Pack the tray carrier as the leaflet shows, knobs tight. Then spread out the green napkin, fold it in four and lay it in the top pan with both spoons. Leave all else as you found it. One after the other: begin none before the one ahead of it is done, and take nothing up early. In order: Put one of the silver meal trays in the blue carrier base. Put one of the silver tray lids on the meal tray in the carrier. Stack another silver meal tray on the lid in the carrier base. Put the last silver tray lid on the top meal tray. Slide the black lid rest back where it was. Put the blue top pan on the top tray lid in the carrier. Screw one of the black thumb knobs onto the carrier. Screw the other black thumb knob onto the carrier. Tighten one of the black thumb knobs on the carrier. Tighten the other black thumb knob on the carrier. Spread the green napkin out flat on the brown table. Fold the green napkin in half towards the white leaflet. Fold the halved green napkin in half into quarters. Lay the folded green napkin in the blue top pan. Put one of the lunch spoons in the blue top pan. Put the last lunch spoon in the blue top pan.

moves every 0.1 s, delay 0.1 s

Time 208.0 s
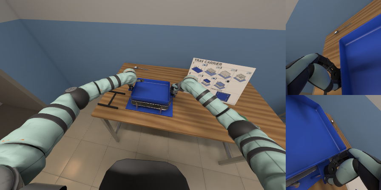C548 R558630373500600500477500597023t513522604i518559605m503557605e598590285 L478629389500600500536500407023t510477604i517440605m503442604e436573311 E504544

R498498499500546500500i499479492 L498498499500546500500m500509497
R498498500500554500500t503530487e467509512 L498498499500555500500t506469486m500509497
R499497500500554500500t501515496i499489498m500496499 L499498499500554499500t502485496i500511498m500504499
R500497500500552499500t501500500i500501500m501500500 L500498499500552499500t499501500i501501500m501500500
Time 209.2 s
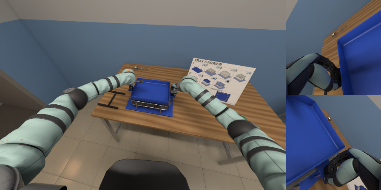C548 R558630373501600499480501598025t513522604i518560606m503559605e598590286 L478629389500600500534500406024t511477604i518440605m504441605e434573311 E504544

R499497500501491501500t503532486i500478492 L499498499500491501500t506468485m500508497
Rt503533485i500478492m501491497 Lt508468485i499520493m500509497
Rt503531486 L498498499500500500500t508469486
Rt503529488i498481494m501492498 Lt508471487i499519494m501508498
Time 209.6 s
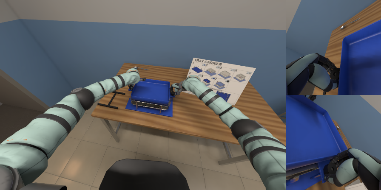C548 R558630373500600500464500593022t513523604i520558605m504557604e600588286 L478629389500600500548501412021t510475604i518441605m503443604e440573311 E504544

Rt503526490i497483495m500493498 Lt507473489i499517495m501506498
R498498499500507500500t502521493i498487496m500495498 L499498499500507499500t506478492i499513496m501504499
R499498499500528500500t502517495i499489497 L499498500499528499500t506481494i500512497
R499498499500547500500t502514496i499490498m500496499 L499498500499546500500t505483494i500511497m500503499
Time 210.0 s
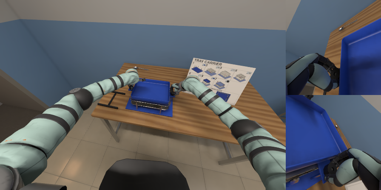C548 R558630373500600500474500597023t512523604i518559605m504558605e600589286 L478629389500600500539500408022t511476604i517440605m503443605e439574311 E504544

R499498500500554500500t503513496i499491497m500497499 L499498499500554500500t504483495i500510498e467495496
R499498500500555500500t502509498i499494499m500498500 L500498499500555499500t502489497i499507499m500502500
R500498500500553499500t501503500i500499500m500499500 L501498499500554499500t500498500i500502500m500501500
R500498499501544499500t500501500i501501500m500501500 L501498499500544499500t499501500i500501500m501500500
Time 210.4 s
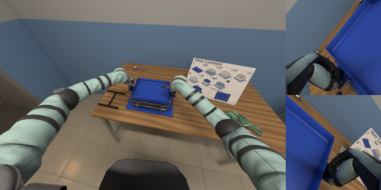C548 R558630373499600499559501581025t512521605i518559605m503558605e584594290 L478629388499600499452499412023t512476604i518439605m503442605e426572309 E504544

R500498498501508499500t501500500i501502500m500502500e493498504 L501498499500508499500t500502500i500500499m500499500
R501498498500471499500t501499500i500503500m500502500 L501498498500470500500t500502500i500499500m500498500
R502498498500452500500t501498500i500503500m500502500 L502497497500452501500t500502500i500497500m500497500
R502499498500446501500t501501500i499498500m500499500 L502497498501447500500t501500500i500499500m500501500
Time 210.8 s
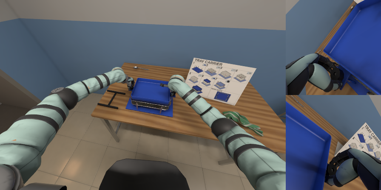C548 R558630373500600500547500588029t512520605i518561605m503560605e586594289 L478629388500600499466499406028t511479604i518438605m503440605e425571309 E504544

R501499498500445500500i499494500m501500500 L501498499501445500500t502496500i500503500m500502500
R500498499500448500500m501500500 L500498500501447501500t503482496i499512498m500507499
R500497500500482501500t500505499i500497499m500499500 L499498499501482501500t504472489i499519495m500510497
R500498500500526501500t501518495i500489497m500494499 L499498499500526501500t505467485i499520493m501510496
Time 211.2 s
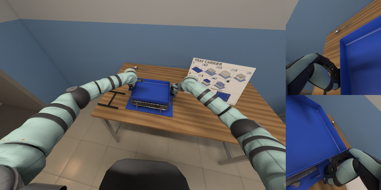C548 R558630373500600500479500598027t513520605i518560606m504560605e599588286 L478629388500600500535500406023t511477604i517441605m503442605e435572311 E504544

R498498499500549500500t503530489i499482494m500490497 L497498499500549500500t505469486i500519494e468495496
R498497499501554500500t504529489i499481494m500491497 L498498499500555500500t504473489i500517495m501509497
R499497500501553500500t502511497i500492498m500498499 L499498499500554500500t501489497i500508498m500504499
R500497500500551499500t501498500i500501500m500502500 L500498499500552499500t499501500i499500500m499500500
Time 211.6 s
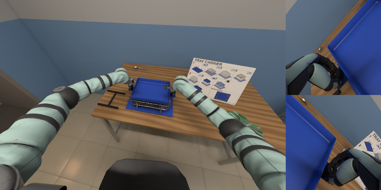C548 R558630373499600500553501585023t510523604i518558605m503557605e587593289 L478629388499600499460499408022t512476604i518440605m503442605e426571310 E504544

R500497499500525499500t502497500i500502500m500503500 L501498499501524499500t499502500i499500500m499499500
R500497499500483499500t502498500i500503500m500504500e517495498 L501498498501483500500t499502500i499499500m500498500
R501498498500457500500t502498500i500503500m500504500 L501498497500458501500t500501500i500498500m500497500e504501501
R502499497500448500500t501498500i500502500m500502500 L502498498500448500500t500502500i500498500
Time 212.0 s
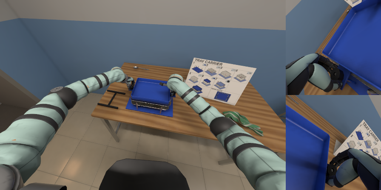C548 R558629373500600500553500585029t511519604i518561605m503561605e585593290 L478629388500600499459499409027t511479604i517438605m503440605e425570309 E504544

R501499498500445500500t501504500i500495500m500496500 L501498499501445500500t502495499i500504500m501502500
R501499499500444501500i500495500m500496500 L499498500501445501500t503481494i500513497m501508498
R500498500500466501500i500497500m500496500 L499498500501466501500t504470488i500520494m501511496
R500497500500510501500t501504499i499496499m500499500 L499498499500509501500t505467485i499520493m500510496
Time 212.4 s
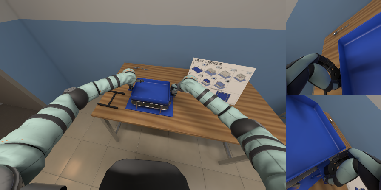C548 R558630373501600500477500597026t513521605i518560606m503559605e600587286 L478629388500600500537500407022t511477604i518441605m503443604e436573311 E504544

R499498499500542500500t502518495i499488497m500496499 L498498499500542500500
R497498499501553500500t503529488i499480493m500492497 L498498499500554499500i499520494
R498497500501554500500t502517495i499489497m500496498 L499498499500555500500t503482494i500511497m501505499
R500497500500553500500t502500500i500499500m500501500 L500498499500553500500t500499500i500502500m501501500
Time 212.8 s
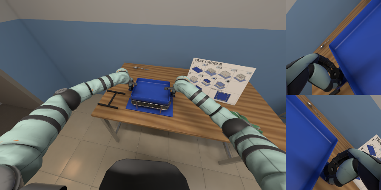C548 R558630373499600500537501593022t510523604i518559605m503558605e594591288 L478629388500600499477499403021t511475603i518440605m503442604e427573310 E504544

R500497499500538499500t502497500i500502500m500502500 L500497500501538499500t499502500i500500499m500499500
R500497499500500499500t502497500i500503500m500503500 L501498499501499499500t499502500i500499500
R501498499500466499500t502497500i500503500m500503500e533493493 L501498497500465501500t499501500m500498500e500491503
R502499498500450500500 L501497497500450501500t500501500i500499500m500498500
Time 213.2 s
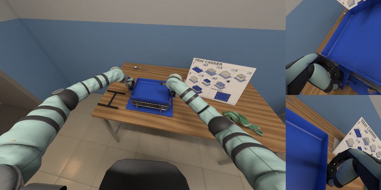C548 R558630373500600500552500585030t512519604i518561605m503561605e588592290 L478629388500600499461499408027t510479604i518438605m503440605e426571309 E504544

R502499498500445501500t501503500i500497500m500498501 L502497499501446500500t503501501i500499501m501499501
R501498498500444501500t501505500i500495500m500496501 L501498500501445500500t503488497i499508499m501504499
R500498499500452500500i500495500m500496500 L499499499501453500500t504475492i499516497m501509498
R500498500501491500500t500505499i499496499m500499499 L499498499501491500500t505467485i499521493m500511496
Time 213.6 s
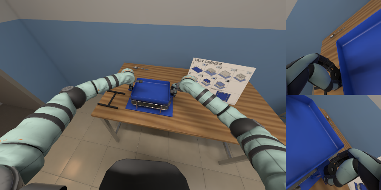C548 R558630373501600499476501597026t513521604i518560606m503558606e600587286 L478629388501600500537500407023t511477604i518440605m504442604e436572312 E504544

R499498499500533501500t501517495i499488497m501495498 L499498499500532500500t506469486e478496498
R498498499500551500500t503529488i499481493m501492496 L498498499499551500500t506468486i500520493m500510497
R498498500501554500500t503524491i499483495m500493497 L498498499499555500500t504475491i500516496m501508498
R499497500501554500500t502507498i500495499m500498499 L499498499500554500500t501492498i500506499m500503499
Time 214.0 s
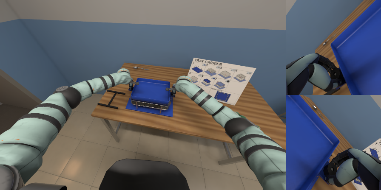C548 R558630373499600500538501592022t511523604i518558605m503557604e592591289 L478629388499600499475499403022t512475604i518440605m503442605e427570310 E504544

R500497500500549499500t502498501i500502501m500501501 L500498499501549499500t499501500i499500500m500499500
R500497499500516499500t502497500i500503500m500502500e484498508 L501498499501516499500t499502500i499500500
R500498498500476499500t502498500i500503500m500503500 L501498498500476499500t499502500i499499500m500498500
R502498498500454500500t502498500i500503500m500503500 L501498497500455500500t499501500i500498500m500498500e505501501
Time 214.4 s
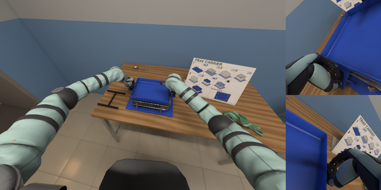C548 R558630372500600500558500582028t512519604i518561605m503559605e587591290 L478629388500600499454499411026t511478604i517438605m503441605e425570309 E504544

R502498498500447500500t501500501i499499500m500501501 L502498498501447500500t502501501i500501500
R501498498500445500500t500504501i499495500m500501501 L501498500501444500500t503487497i500510498m501505499
R500499499500445501500t500505500i500494500 L499498500500445500500t504474491i500519495m501510497
R500498500501474501500t501508498i500495499m500497499 L499498499500474501500t505467485i499522493m501512497
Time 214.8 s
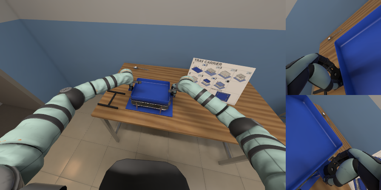C548 R558630372501600499480501598027t512521605i518561606m503561606e601586287 L478629389501600499533499406023t511477604i518441605m504442604e435573311 E504544

R500497500501519501500t502519494i500487496m501493498 L500498499501519501500m500509497
R498497499500546501500t503527489i499482494m501490497 L498498499500546500500t507467485i499521493m500509497
R498497500500554500500t503522492i499485495m500494498 L498498499500554499500t506470487i500519494m500508497
R499497500500554500500t502510497i499493498m500498499 L499498499500554499500t502485496i500510498m501504499
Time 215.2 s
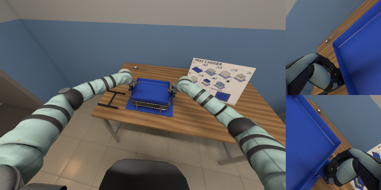C548 R558630373499600499531501595022t511523604i518559605m504557604e594590289 L478629389500600499483499401021t511476604i518440605m503443604e427572310 E504544

R500497500501552499500t501499500i500501500m500501500 L500498499500552500500t499501500i499501500m501500500
R500497499501531499500t501499500i500502500m500502500 L501497499501532500500t499502500i499500500m500499500
R500497499500491499500t502499500i500503500m500503500e508495501 L501498498500492499500t499502500i499499500m500499500e499495502
R501497499500461500500t502499500i500503500m500503500 L501498497499461500500t499501500i500498500m500497500
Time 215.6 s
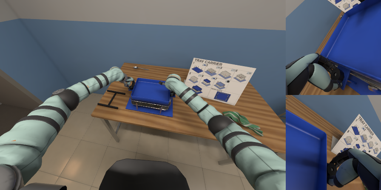C548 R558630372500600500563500577028t511520604i518561605m503560605e586591291 L478629388500600499448499415026t510479604i517439605m503441605e426571309 E504544

R502498498500449500500t501498500i500502500m500503500 L501497498500449500500t500502500i500498500m500497500
R501498498500445500500t500501500i500496500m500497501 L501497499501445500500t503498500i500502500m500500501
R500499499499445500500t500501500 L500498499501444500500t504484496i500512498m500506499
R500498500500459501500t501500500m500496500 L500498499501459500500t505472490i500520495m500510498
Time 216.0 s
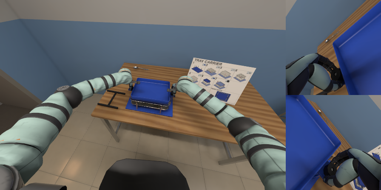C548 R558630373501600499489501599028t513520604i518561605m503559605e600586287 L478629389500600500526499403025t511477604i518439605m503441605e433571312 E504544

R500498500501500501500t500502500i499499500m500500499 L500498499501501500500t505467485i499522492m500511496
R499498499500537501500t501513497i499492498m500497498 L499499499500537500500
R497497498500552500500t502525492i499484496m500493498 L498498499499552500500t507467485i499522492m501509497
R498497499501555499500t505532486i499478492m501490497 L499498499499555500500
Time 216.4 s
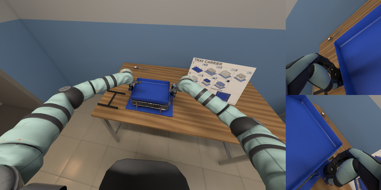C548 R558630372499600499523501597023t511523604i518559605m503558604e596588288 L478629388499600499491499400021t511475604i517440605m503443604e427571310 E504544

R500497500501553499500 L500498499500553499500
R500497499500548500500t506532486i499477491m501489496e455501517 L501498499501548499500t506469485
R500497499500529499500 L501498499501529499500t506470486i500522492
R500497499500510499500 Lt506471487i499521493m501508497
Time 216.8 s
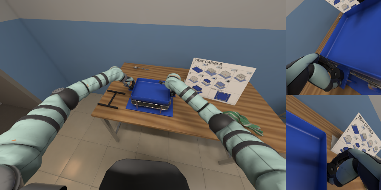C548 R558630372500600500577500564022t511523604i517558605m504557604e581591293 L478629389500600500433500426021t511475604i518440605m503443605e427572309 E504544

Ri500478492 L502498497500502500500i499520493
Rt506531486 Lt505472488m500507497
Lt505473489i499520494
Rt505523491i499484495m500493497 Lt504479492i499515496m500506498
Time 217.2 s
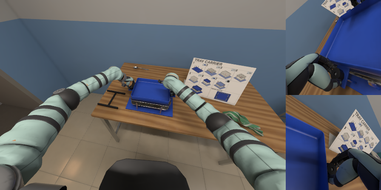C548 R558630372500600500578500563025t511521604i518560605m503558605e580591293 L478629388500600500431500427024t510477604i518439605m503442605e427572309 E504544

Rt501508498i500494499m500497499 Lt501493498i500505499m501502499
Rt500499500i500501500m500501500 Lt500501500i501500500m501500500
Rt500499500i500501500m500501500 Lt500501500i500499500m501499500
Rt500499500i500502500m500502500 Lt501501500i500498500m500498500
Rt500499500i500502500m500502500 Lt501502500i500498500m500497500
Rt500497500i500504500m500504500 L501498498t501503500i500496500m500496500
Ri500502500 Lt500503500i500496500m500496500
Ri499500500m500501500 Lt500502500i500496500m500499500
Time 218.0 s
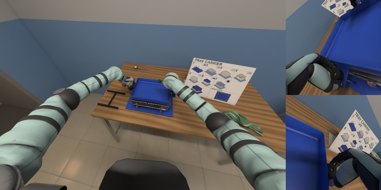C548 R558629373500600500578500563030t511519604i518563605m503561605e580590294 L478629388500600500431500427030t511480604i518436605m503438605e427572309 E504544

Rt501498500i500498500 Lm500501500
R500498499501497500500t501498500 L501498499500496500500m500502500
R500498499501479500500 L501498498500479500500
R501499499500460500500t501497500 L500498497500460501500e496487503
R502499498500450500500 L500498498500450500500t501503500i500501500
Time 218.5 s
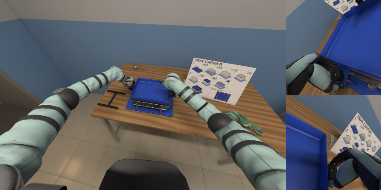C548 R558630373500600500562500578032t511517604i518562605m503561605e589590291 L478629388500600499449499414032t511481604i518433605m503439605e425570309 E504544

R502498498500446500500t501501500i500498500m500499500 L501497499500446499500t502500501m500501501
R501499498499445501500t501505500i500495500m500496500 L501498499500445500500t501496500i500507500m500504500
R501498499500448501500i500495500 L500498500501448501500t501496500i500511500m500505500
R501498500501483501500t501504500i500499499m500501500 L500499499501482501500t500496500i500505500
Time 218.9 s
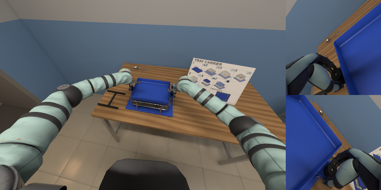C548 R558630373501600499487501599029t512518604i518560606m503559605e602584287 L478629389500600500527499404029t512480604i518437605m503441605e436570312 E504544

R499498499500526501500t500504500i500500499 L500499498500526500500t501500500i500501500m500501500
R498498498500549500500t501509498i500492498m500497499 L498499497499549500500t502488497i500506498m500503498e468496496
R497497498500555499500t502515496i499488498m500494499 L497499497499554499500t501482495i500510497m500506498
R499497499501553499500t502505499i500495500m500498500 L499499498500553499500t500494499i500505499m500502499
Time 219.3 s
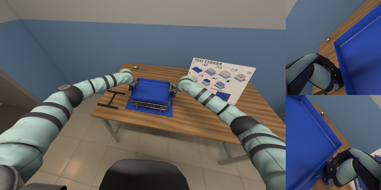C548 R558630372500600499525501597025t511522604i518559605m503558604e594588290 L478629388499600499489499401024t513478604i518440605m503442605e426568311 E504544

R500497500501550499500t501498501i500501500m500503501 L500498499500550499500t499504501i500500501m500500501
R500497499500527499500t502497500i500502499m500504500 L500497499500526499500t499505501i500499501m500498501
R499498498500488500500t502498500i500503500e511494499 L500498498501488499500t499505500i500498500m500498500
R500498498500461500500i500502500 L501499497500461500500t500504500i500498500m500497500
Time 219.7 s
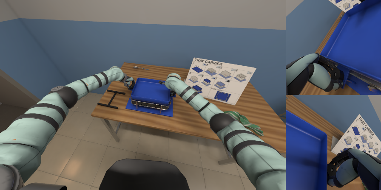C548 R558629372500600500568500573029t511519604i518560605m503560605e587589292 L478629388500600499443499418028t512481605i518438606m503441606e425569309 E504544

R502498498500450500500i500501500 L502498498500450500500t500503500
R502499498500445500500t501504500i500496500m500497500 L502497499500446500500t500494500i500503499m501505500
R501499499500444501500t500505500m500496500 L500498500501444500500t501492499i499507499m501504499
R500498500501458501500i500501500m500496501 L499498500501458501500t502481495i499513497m501506498e536500505
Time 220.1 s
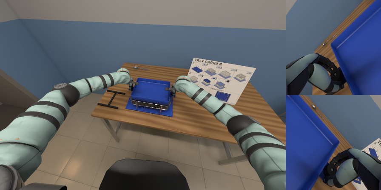C548 R558630373501600499499501600028t513520604i518561605m503560605e601584288 L478629389501600499515499401028t512481605i518438606m503441606e433568312 E504544

R500497500501500501500t500502499i500498499m501500500 L500498498500500501500t503473489i499519494m500508496
R499498499500538500500t501515496i499490498m501497499 L499498498500537500500t505468486i499521493m500510496
R497498499500553500500t503527490i499481495m501493497 L498498498500553500500
R498497499501554500500t503520494i499487497m500495498 L498498498499554500500t503479493i500515496m501507498
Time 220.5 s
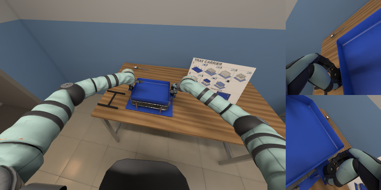C548 R558630373500600499512501599024t511522604i518559605m504558605e596587289 L478629388500600500501500400022t512476604i517441605m503443604e427568311 E504544

R499497500501552500500t502503499i500498499m500499500 L500498499499551500500t500496499i500504499m500502500
R500497499500546499500t502497501i500502500m500502501e457502517 L501498499500545499500t498502500i501500500m500499500
R500497499500512499500t502497500i500504500m500503500 L501497498501512499500t499502500i500499500m500498500
R500497499501475499500t502497500m500503500 L501498497500474500500t499502500i500499500m500497500
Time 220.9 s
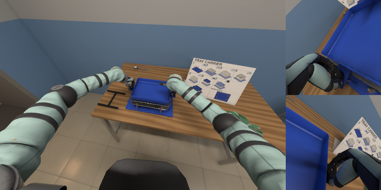C548 R558630372500600499571501570027t510520604i518560605m504559605e585589293 L478629388500600499439499421025t512479604i518439605m503442605e425569310 E504544

R501498498500455500500 L501498497500455500500i500498500e506496503
R502498498500447500500t501501500m500500501 L501498498501448500500t501501500i500501499m501500500
R501499498500445501500t501505500i500496500m500500501 L500498499501445500500t501493499i500506499m501502500
R500498499500445501500m499500500 L500498500500445500500t502480495i499515497m501507498
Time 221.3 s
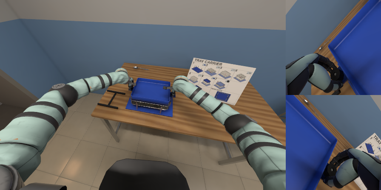C548 R558630373501600500521500598031t512518604i518562605m504561605e597586289 L478629388500600499492499400029t512480604i518437605m503439605e427568311 E504544

R500497500501474501500i500496500m500500499 L499498500500473500500t504470488i499521494m500511497
R500498500501519501500t501506499i500496499m500496499 L499498499500518500500t505468486i499521493m500510497
R498498499500546500500t501519494i499488497m501492498 L498498498500546500500t506467486i499521493m500510497
R498497499500554500500t503528489i499482495m500489497 L498499498500554500500t506469487m501509497
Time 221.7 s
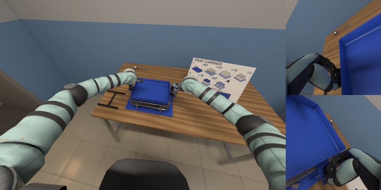C548 R558630372500600500500500600025t512522604i518560605m503559605e599585288 L478629388500600499514499401022t511476604i517441605m503443605e428569311 E504544

R499497500500554500500t502513496i499492498m500497499 L499499498500554499500t502485495i500511497m500504498
R500497500500551499500t501498500i500501500m500502500e455505518 L500498499500551499500t499501500i501501500m500500499
R500497499500534499500t502497500i500502500m500504500 L500498499501534499500t498502500i501500500m500499500
R500497499501496499500t502497500i500503500m500504500 L501498498500495499500t499502500i500499500m500499500
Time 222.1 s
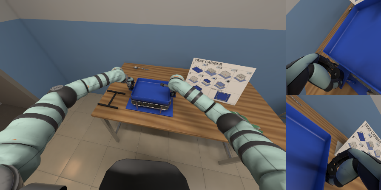C548 R558630372499600500569501573026t511521604i518560605m503559605e585588293 L478629388500600500442499419024t512478604i518439605m503442604e426570309 E504544

R501498499501465499500i500503500m500503500 L501499497499464500500t499502499m500498500
R502499498500451500500i500501500m500501500 L502498497500451501500t500502500i500499500m500498500e511499503
R502499498499446500500t500502500i500497500m500498500 L501497499501446501500t502498501i500501500m501499501
R501499498499444500500t500504500i500495500m500496500 L500498500501445500500t502489498i500509498m501504499
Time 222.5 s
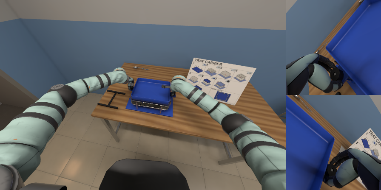C548 R558630373500600500524500597031t513519604i518562605m503562605e599585289 L478629388500600499490499401030t511480604i518437606m503439605e429569311 E504544

R500498499500452501500m500496500 L499498500501452500500t503476493i499517496m501509498
R500497500501491501500i499500500m500496500 L499498499501491500500t505468486i499522493m500511496
R499498499501533501500t501510498i499492498m500498499 L499498499500533500500
R497498499500551500500t502523492i499484495m500494497 L498498498500551500500t506467485i499521493m500510497e469496496
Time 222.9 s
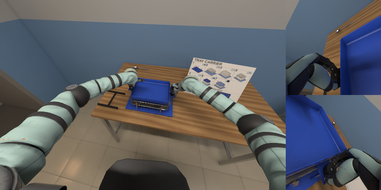C548 R558630372500600499489501599026t513521604i518560605m503557605e600584288 L478629388500600500525500403022t511476604i518441605m503443604e430570311 E504544

R498497500500554500500t503522493i499485496m500494498 L498498498500554500500t505475490i499517495m501507498
R499497500501553500500t502506499i500496500m500498500e460506517 L499498499500553500500t501492498i500506499m500503499
R500497499501549499500t502498501i500502501m500501501 L500498499500549499500t499502500i500501500m500500499
R500497499500520499500t502497500i500503500m500502500 L501498499500520499500t499502500i500500499m500499500
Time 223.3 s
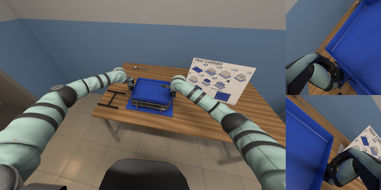C548 R558630373499600500563501578024t510521604i518559605m503557605e586587294 L478629388499600499449499414023t511476604i518439605m503442605e426570310 E504544

R500498499500481499500t502498500i500504500m500503500 L501498498500480499500t499502500i500499500m500498500
R501498498500457500500t502498500 L501498497500457500500t500502500i500498500
R501498498500448500500i500501500 L501497498501449500500t500502500m500498500
R501498498500445500500t501504500i500494500m501496500 L501497499501445500500t502496500i499503500m501501501
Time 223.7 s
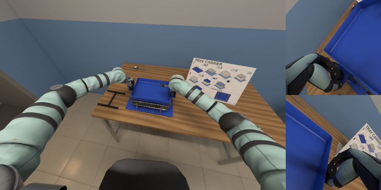C548 R558630372500600499536501593030t512518604i518563606m503560605e597585290 L478629388500600499478499403028t511479604i518437605m503439605e427568311 E504544

R501499499500445501500 L500498500500444500500t503482496i499512498m501506499
R500498500501466501500t500505500i500497500m500498500 L500498500500466500500t504477493i499516496m501508498
R499498499501509501500t500505499i500495499 L500498499501509500500t506468485i499520493m500510496
R498498499500542500500t501519494i499487496m500496498e484505508 L499499499500542500500m500508497e472496497
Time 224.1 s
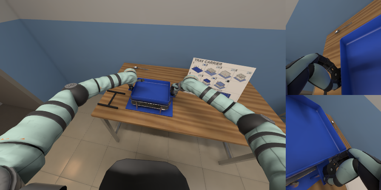C548 R558630373500600500480500598026t513521605i518560606m503558605e602582288 L478629389500600500534500406022t509477604i518441605m504443604e433569312 E504544

R498498499500554500500t503530488i499479493m501491497 L498498499499554500500t507467485i499521493m500509497
R499498500500554500500t505532486i499477492m501489496 L499498499499554499500
R500498500500551499500t506532486i499476491m501488496 L500498499500551499500t506469486
R500497499501545499500t507532485 L501498499501545499500i500523492
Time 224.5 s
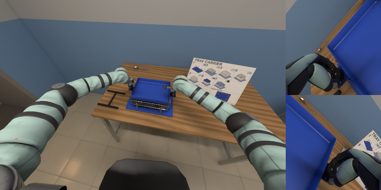C548 R558630373499600499554501584022t510523604i518558605m504557605e589586293 L478629388499600499459498409021t511475604i517440605m503443604e425568310 E504544

R500497499501527499500 L502498499501526499500
Rt507530487i499479493m500491497
Rt507528488i499481493 L502498498500501499500
Rt506526490i499482494m500492497 Lt506470486i498521493
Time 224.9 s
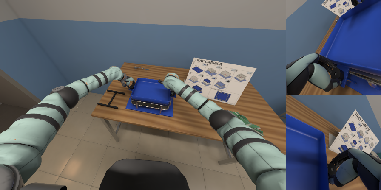C548 R558630372500600500578500563022t511523604i518558606m503557605e583587295 L478629388500600500432500427021t511475604i519440605m503443604e426570310 E504544

Rt506524491i499483494 L502498498500500500500
Rt504516495i500488497m500495498 Lt504478492i499515496m501506498
Rt501505499i500496499m500499499 Lt501493498i501505499m500502499
Rt500499500i500501500m500501500 Lt500501500i501500500m500499500
